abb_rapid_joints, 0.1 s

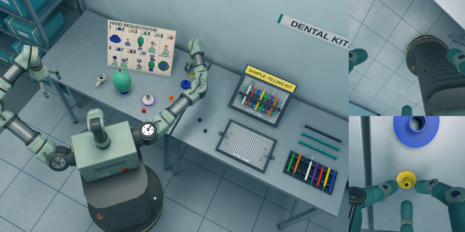R joints 95 68 -91 57 -128 114 110, 476 -629 52, 0 0 -100, 93 36 0, 27, tips 0 -22 147, 19 11 146, -19 11 146. L joints 135 37 -101 93 -102 131 -60, 434 202 321, 0 0 -100, 36 -93 0, 119, tips 0 68 147, 58 -34 147, -58 -34 147. Torso joints 284. Base. Camera -589 -91 1673, 43 -18 -89, -31 -95 4
T_ROB_R: MoveAbsJ [95.0,67.8,-91.4,56.6,-128.1,114.3,109.9], vmax, fine, tool0;
T_ROB_R: g_MoveTo 27.4;
T_ROB_R: Set_thumb [0.0,-22.2,146.7];
T_ROB_R: Set_index [18.7,10.5,146.2];
T_ROB_R: Set_middle [-18.8,10.5,146.2];
T_ROB_L: MoveAbsJ [134.5,37.1,-101.0,92.9,-101.7,131.4,-59.7], vmax, fine, tool0;
T_ROB_L: g_MoveTo 119.1;
T_ROB_L: Set_thumb [0.0,67.8,146.6];
T_ROB_L: Set_index [58.3,-33.7,146.9];
T_ROB_L: Set_middle [-58.4,-33.8,146.8];
Set_torso [284.5];
Set_base [0.0,0.0,0.0];

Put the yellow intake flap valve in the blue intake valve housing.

T_ROB_R: MoveAbsJ [91.3,67.9,-90.0,56.8,-126.2,110.7,111.9], vmax, fine, tool0;
T_ROB_R: g_MoveTo 27.7;
T_ROB_R: Set_thumb [0.0,-22.4,146.2];
T_ROB_R: Set_index [19.0,10.8,146.3];
T_ROB_R: Set_middle [-19.0,10.7,146.3];
T_ROB_L: g_MoveTo 120.0;
T_ROB_L: Set_thumb [0.0,68.4,146.9];
T_ROB_L: Set_index [59.0,-34.2,146.5];
T_ROB_L: Set_middle [-58.6,-34.1,146.5];
Set_base [-0.1,0.0,0.0];
